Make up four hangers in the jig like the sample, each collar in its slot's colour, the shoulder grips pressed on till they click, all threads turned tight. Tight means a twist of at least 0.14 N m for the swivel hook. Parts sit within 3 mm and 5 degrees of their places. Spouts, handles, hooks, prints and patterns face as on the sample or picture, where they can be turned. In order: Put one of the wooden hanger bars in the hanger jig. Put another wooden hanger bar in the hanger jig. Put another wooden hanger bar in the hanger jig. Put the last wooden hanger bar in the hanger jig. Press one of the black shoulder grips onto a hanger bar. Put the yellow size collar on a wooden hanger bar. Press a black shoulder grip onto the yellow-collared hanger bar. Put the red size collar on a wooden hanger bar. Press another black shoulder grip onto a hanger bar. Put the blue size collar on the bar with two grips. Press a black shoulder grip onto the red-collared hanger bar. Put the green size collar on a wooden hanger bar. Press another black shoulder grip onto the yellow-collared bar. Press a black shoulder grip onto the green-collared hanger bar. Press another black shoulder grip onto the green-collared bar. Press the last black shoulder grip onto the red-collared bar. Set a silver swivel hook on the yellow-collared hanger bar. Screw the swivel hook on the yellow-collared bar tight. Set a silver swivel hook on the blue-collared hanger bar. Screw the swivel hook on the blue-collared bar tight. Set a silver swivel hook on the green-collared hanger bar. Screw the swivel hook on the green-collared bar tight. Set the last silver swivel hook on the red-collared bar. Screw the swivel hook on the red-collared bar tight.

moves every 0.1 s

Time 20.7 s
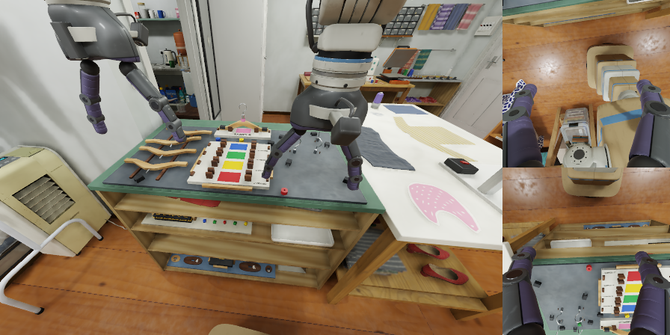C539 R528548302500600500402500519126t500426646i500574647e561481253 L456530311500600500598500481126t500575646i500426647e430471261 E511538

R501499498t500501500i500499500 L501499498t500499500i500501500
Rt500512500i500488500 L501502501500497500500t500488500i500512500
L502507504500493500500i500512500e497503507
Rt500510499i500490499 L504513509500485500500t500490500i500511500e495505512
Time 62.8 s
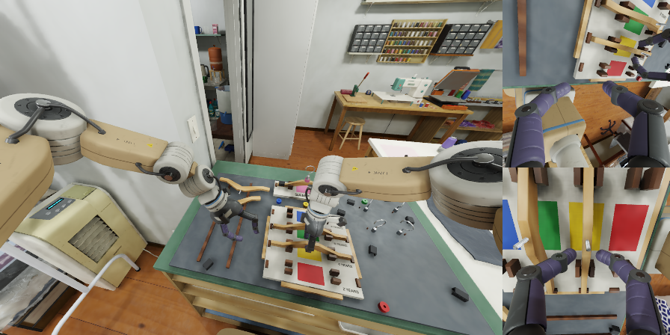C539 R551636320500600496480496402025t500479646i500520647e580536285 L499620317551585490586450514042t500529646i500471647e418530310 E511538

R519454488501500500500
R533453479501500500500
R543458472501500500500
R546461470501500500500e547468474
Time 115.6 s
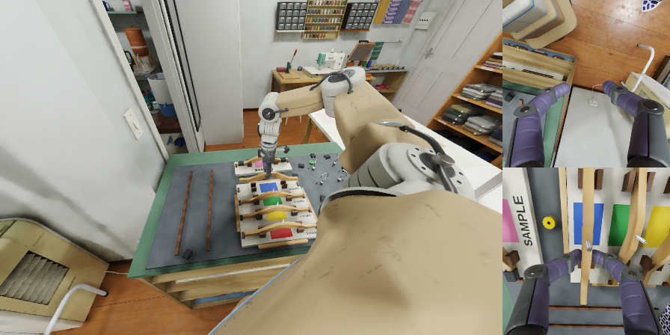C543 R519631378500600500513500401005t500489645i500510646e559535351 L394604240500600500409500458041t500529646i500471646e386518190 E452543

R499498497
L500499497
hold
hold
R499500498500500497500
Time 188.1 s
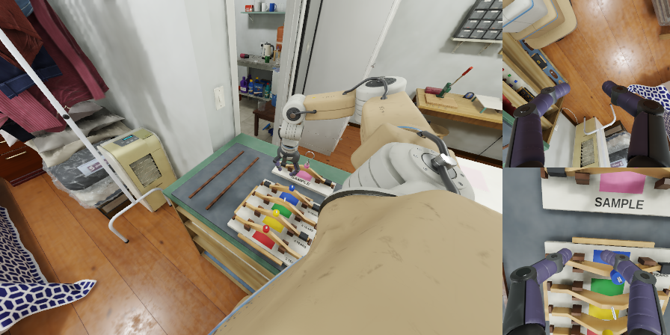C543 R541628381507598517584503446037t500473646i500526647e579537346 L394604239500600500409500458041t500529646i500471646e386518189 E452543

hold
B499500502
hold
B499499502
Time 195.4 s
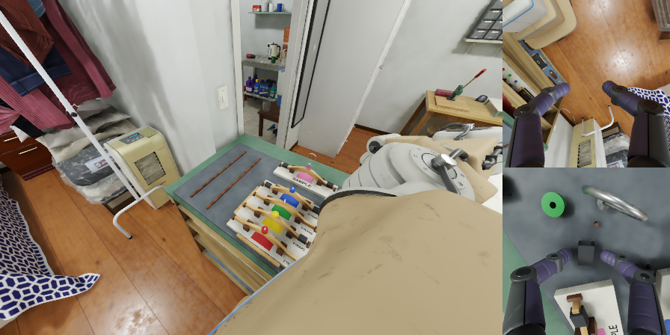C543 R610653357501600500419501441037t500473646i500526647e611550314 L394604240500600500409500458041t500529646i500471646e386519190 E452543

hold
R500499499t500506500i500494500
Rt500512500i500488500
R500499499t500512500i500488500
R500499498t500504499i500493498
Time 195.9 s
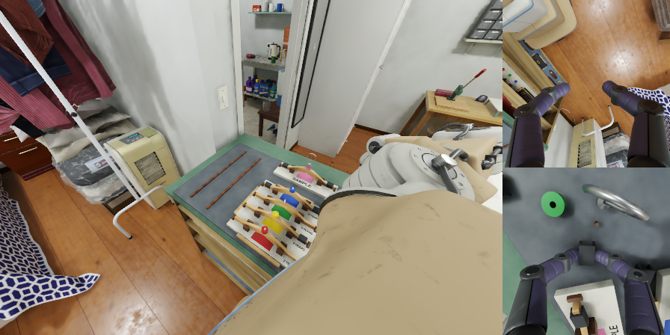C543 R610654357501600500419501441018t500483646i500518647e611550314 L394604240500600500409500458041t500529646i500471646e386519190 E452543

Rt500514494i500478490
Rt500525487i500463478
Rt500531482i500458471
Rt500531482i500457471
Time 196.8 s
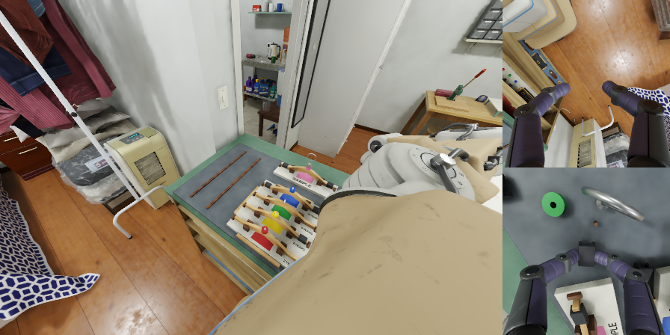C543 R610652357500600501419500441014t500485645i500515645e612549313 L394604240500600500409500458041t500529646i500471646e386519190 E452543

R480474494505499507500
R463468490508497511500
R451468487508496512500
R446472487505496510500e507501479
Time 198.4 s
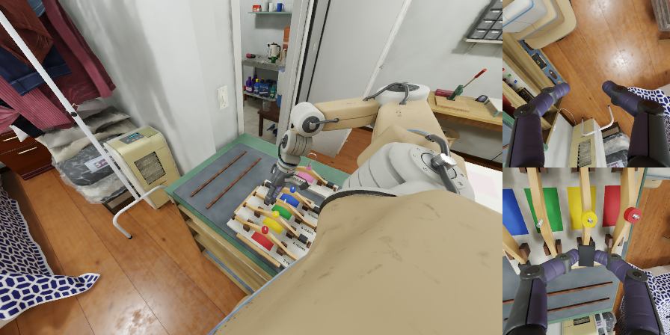C543 R519623339480598492438481424014t500485645i500515645e587539341 L394604240500600499409500458041t500529646i500471646e386518189 E452543

R438504486499495492500
R439511486502495491500
R447521487505495491500
R457530489507496491500
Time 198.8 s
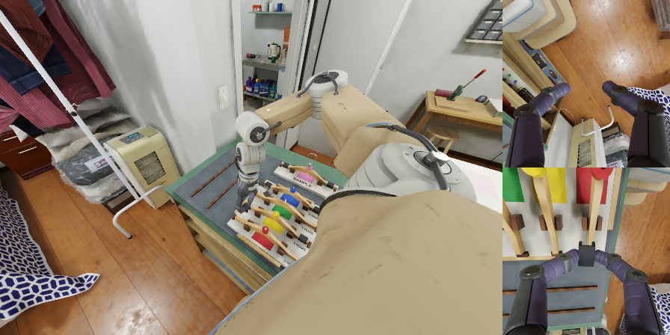C543 R496630334495600494441492419014t500485645i500515645e550536352 L394604239500600500409500458041t500529646i500471646e387518189 E452543

R475529492507498493500e440511495
R490522496506499496500
R498511498
R501503499
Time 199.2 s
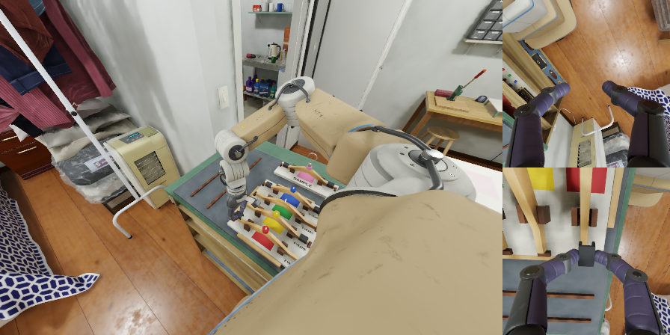C543 R491638333501600500442501419014t500485645i500515645e533540351 L394603239500600500409500458041t500529646i500471646e387518189 E452543

hold
hold
hold
hold
R501498500
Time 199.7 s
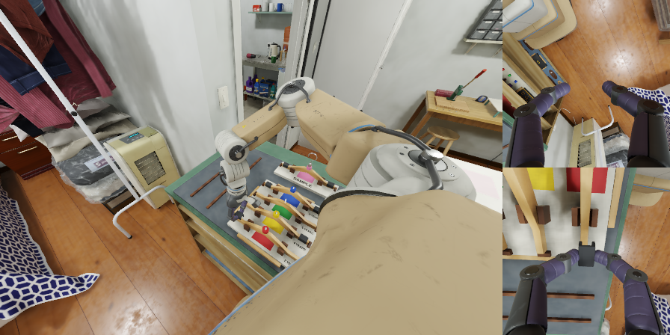C543 R491638333500600500442500419014t500485645i500515645e533540351 L394603239500600500409500458041t500529646i500471646e387518189 E452543

R502499500
hold
hold
hold
R501503501
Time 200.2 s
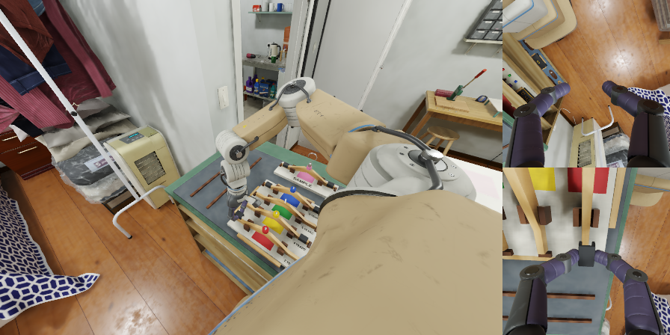C543 R492639333500600500442500419014t500485645i500515645e533540351 L394603239500600500409500458041t500529646i500471646e387518189 E452543

R500508502
R500513502
R500514500
R501512499
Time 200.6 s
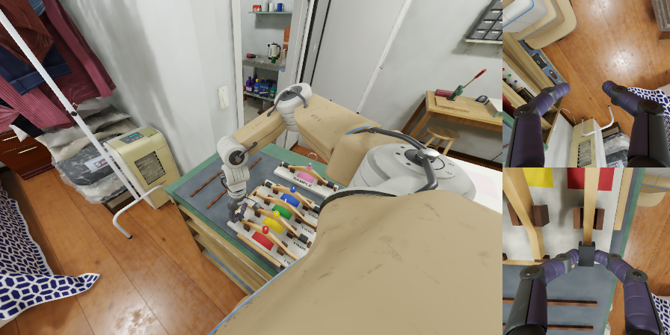C543 R492644334500600500442500418014t500485645i500515645e532543350 L394603239500600500409500458041t500529646i500471646e387518189 E452543

R501507499
R501503499
hold
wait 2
R501502499
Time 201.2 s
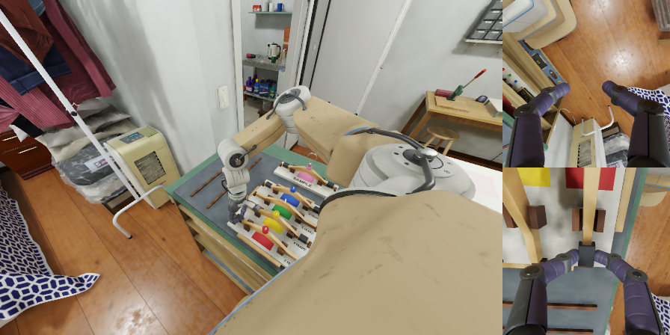C543 R492646334500600500442500419014t500485645i500515645e532545350 L394603239500600500409500458041t500529646i500471646e387518189 E452543

R501505499
R501507499
R501508499
R501510499
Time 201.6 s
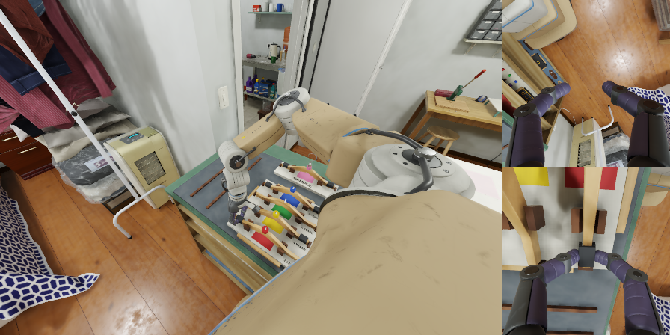C543 R491648334500600501442501418013t500485644i500515645e532546350 L394603240500600500409500458041t500529646i500471646e386518190 E452543

R501511499
R501511499
hold
hold
R501506499t500516493i500475489
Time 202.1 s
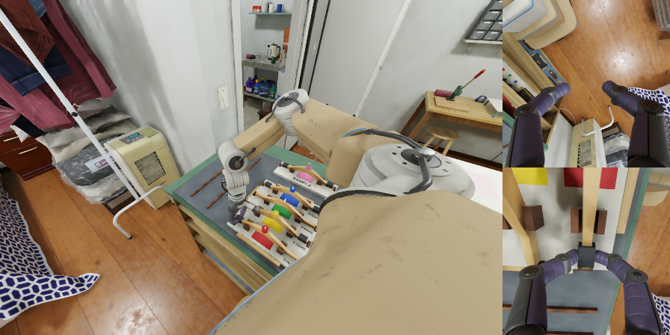C543 R491648335500600501442501418013t500485644i500515644e531547351 L394604240500600500409500458041t500529646i500471646e386519191 E452543

R501502499t500500501i500499500
R502499499t500498500i500502500
R502496499t500497500i500503500
R501496499t500493500i500507501
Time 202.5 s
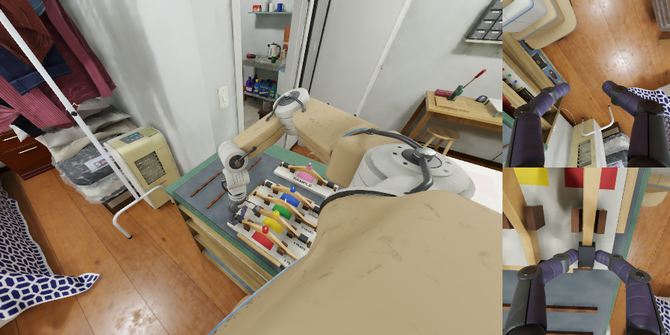C543 R492647334500600500442501418019t500482645i500518645e532546350 L394604240500600500409500458041t500529646i500471646e387518190 E452543

Rt500491501i500508501
Rt500494501
hold
R501497499t500498501i500503501
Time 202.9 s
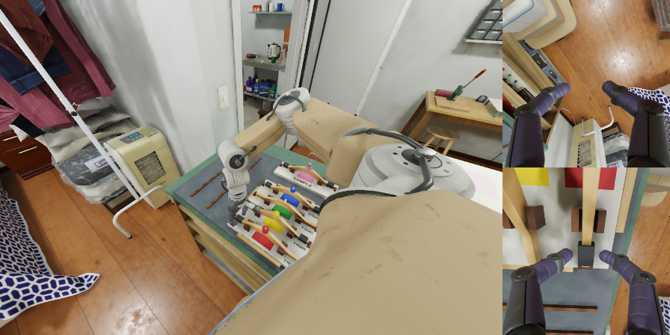C543 R492647334500600500442500419035t500474646i500525646e532546350 L394603239500600500409500458041t500529646i500471646e387518189 E452543

R501491499
R502483501
R511470512500498499500t500499500
R522460523500494500500e530472506 Le500501502
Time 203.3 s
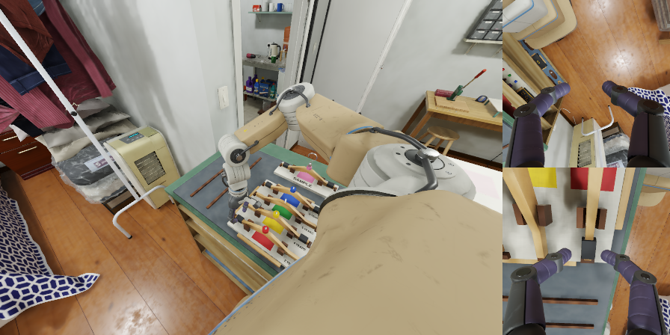C543 R493641336500600501443501418038t500472646i500527647e535542351 L394603239500600500409500458041t500529646i500471646e387518189 E452543

R538461526500490500500e548474505
R551469524500488500500e558480501
R560477521500487499500e562491495
R562483518500486499500e563499489
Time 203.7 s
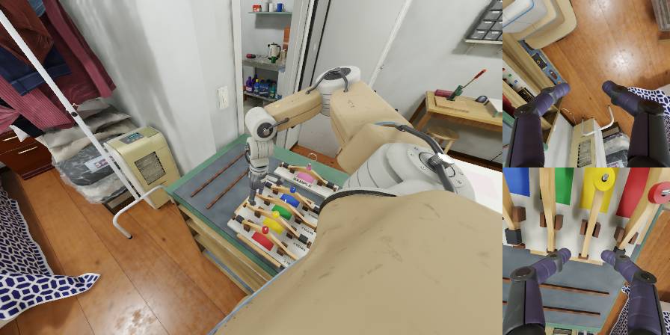C543 R512628346500600501457500410039t500472646i500527647e559533351 L394604239500600500409500458041t500529646i500471646e386519189 E452543

R563488515500486499500e565505483
R561489513500487499500
R547494508500490499500
R529496504500494499500
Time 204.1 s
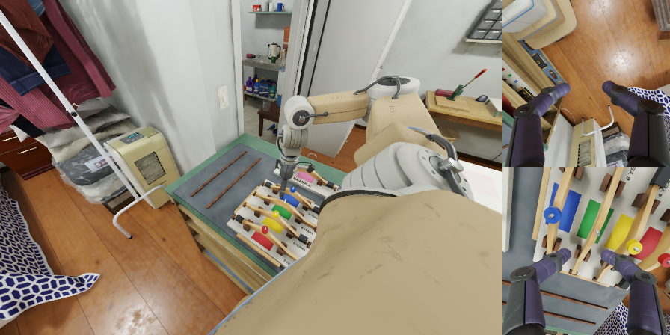C543 R535624352499600500473500404039t500472646i500527647e584537343 L394603240500600500409500458041t500529646i500471646e386519189 E452543

R519497502500496499500
R517497502501496499500
R518498502501496499500
R519498501500496500500
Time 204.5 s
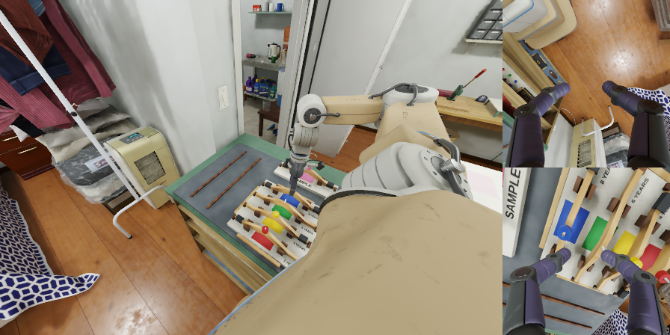C543 R543623353500600500479500402039t500472646i500527647e591539339 L394604239500600500409500458041t500529646i500471646e386519189 E452543

R521498502500495500500
R535498504500492500500e522499482 Le501500502
R553498506500489499500e531492472
R569499507501486499500e534483464 Le500500501
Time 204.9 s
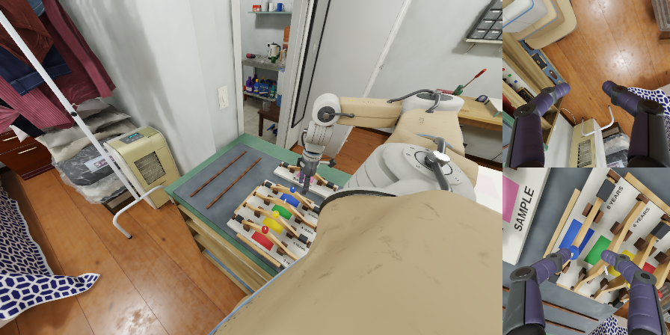C543 R557623355500600499490499401039t500472646i500527647e600540330 L394604239500600499409500458041t500529646i500471646e386518189 E452543

R571500506501486500500e530476464
R566502504501486500500e520474471
R565504504501485499500e513478477
R565507502501485499500e510486481
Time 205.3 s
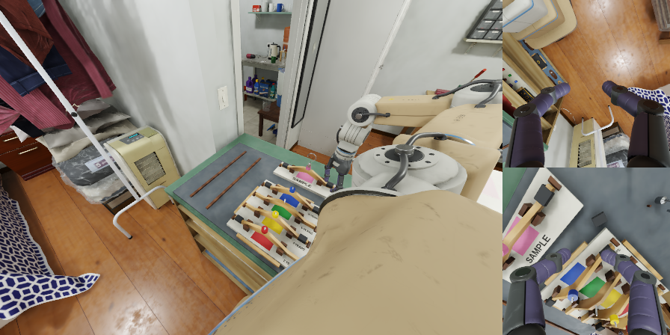C543 R584625358500600500510500401039t500472646i500527647e609530318 L394604240500600500409500458041t500529646i500471646e386519190 E452543

R566509500501485499500
R566512497501486500500
R564517493500486500500
R556522488500487499500
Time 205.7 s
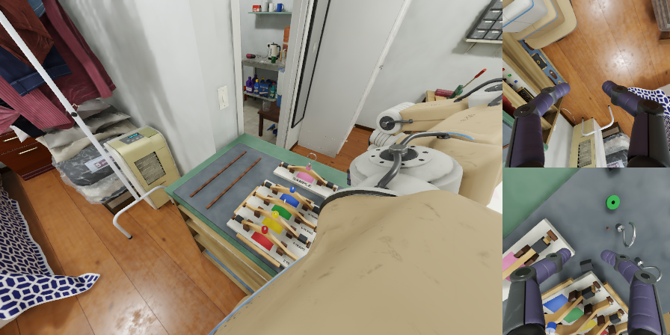C543 R611631358499600499530500405039t500472646i500527647e611528313 L394604240500600500409500458041t500529646i500471646e386519190 E452543

R549526484501489499500
R533524484501492499500e503512497
R517519486
R506510490
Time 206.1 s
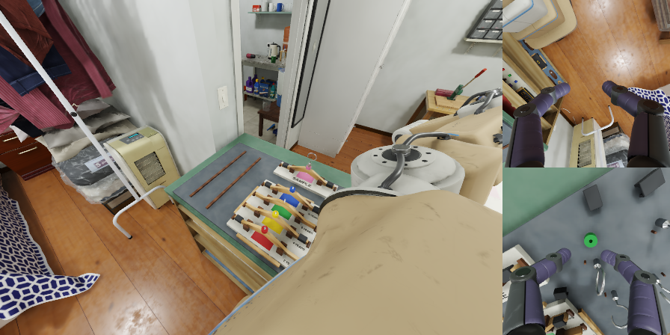C543 R626641352500600500541500409039t500472646i500527647e612532313 L393603240500600500409500458041t500529646i500471646e386518190 E452543

R501502495
hold
hold
R500499499
hold
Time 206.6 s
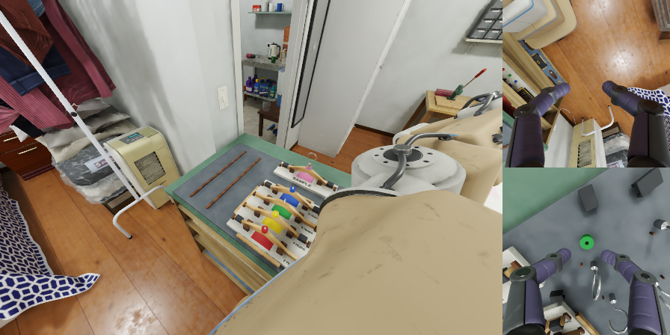C543 R626642351501600500541500409039t500472646i500527647e612532313 L394603240500600500409500458041t500529646i500471646e386518190 E452543

R500501498
R500507498500500501500
R500515498
R499522498
